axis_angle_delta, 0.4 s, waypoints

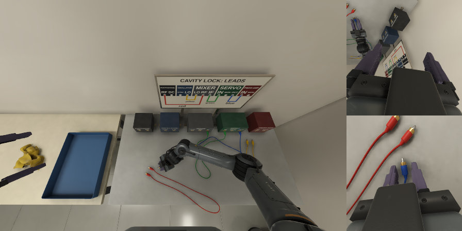R 256 79 19, -20 42 -89, 90 43 0, 32. L 277 430 510, 54 -28 -79, 82 40 42, 94. Base. Head 0 64. Camera 222 0 871, 44 0 -90, 0 -100 0

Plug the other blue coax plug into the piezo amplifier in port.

right position: 0.0 0.0 -0.2; rotation: 0.51 -0.69 -0.51 0.1; gripper: 0.0
base: 0.0 0.0 0.0
head: 0.1 0.0
